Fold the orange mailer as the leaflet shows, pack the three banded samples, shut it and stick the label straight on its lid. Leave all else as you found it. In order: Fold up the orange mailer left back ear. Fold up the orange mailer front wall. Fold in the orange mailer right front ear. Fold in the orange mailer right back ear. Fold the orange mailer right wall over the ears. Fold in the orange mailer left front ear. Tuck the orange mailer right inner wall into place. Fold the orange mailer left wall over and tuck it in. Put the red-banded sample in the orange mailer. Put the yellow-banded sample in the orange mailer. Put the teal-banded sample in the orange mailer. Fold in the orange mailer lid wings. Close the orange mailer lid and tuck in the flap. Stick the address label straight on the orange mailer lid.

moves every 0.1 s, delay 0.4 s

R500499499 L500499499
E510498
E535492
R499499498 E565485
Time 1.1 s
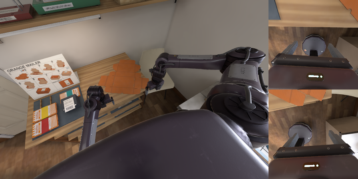C557 R538655346500600500591500542110e600558317 L447662316500600500591500542110e449624226 E475557

E585480
E584481
E561486
hold
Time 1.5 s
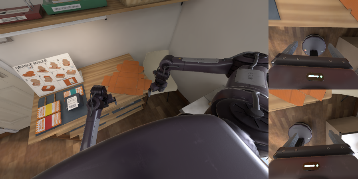C556 R552656340500600500595500531110e609558303 L458662322500600500595500531110e448624233 E482556

hold
hold
hold
hold
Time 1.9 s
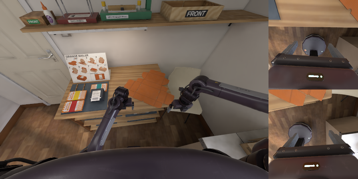C552 R580657319500600500600500502110e625559268 L485664329500600500600500502110e450625247 E499552

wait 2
L499499501501500500500
L500494507504500500500
L501487517510500501500
L504479527515500502500
L508471535520501501500
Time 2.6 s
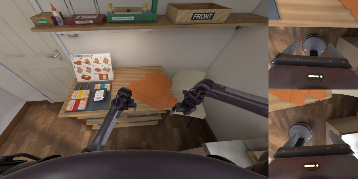C551 R582657318500600500600500500110e625559266 L487663330500600500600500500110e450625248 E500552

L513462540524503500500e482494525
L518455541527504498500e479490529
L525450536528506495500e473486532
L530450527527509493500e469482534
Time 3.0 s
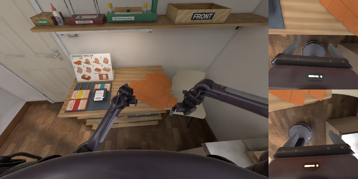C551 R582657318500600500600500500110e625559266 L489655342498597522600502500110e444624255 E500552

L533453516525512491500e466477535
L532462503520515490500e464472534
L528474490513517490500e464467531
L519489479505517492500e464463527
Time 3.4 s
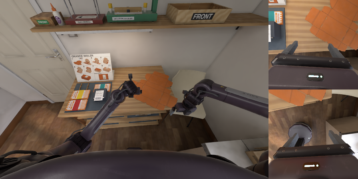C551 R582657318500600500600500500110e625559266 L500634358507580560600499491110e432618269 E500552

L507503471498516494500e464460522
L493516465491514497500e464458517
L477525461485510501500e466457512
L463529460481505504500e469457507
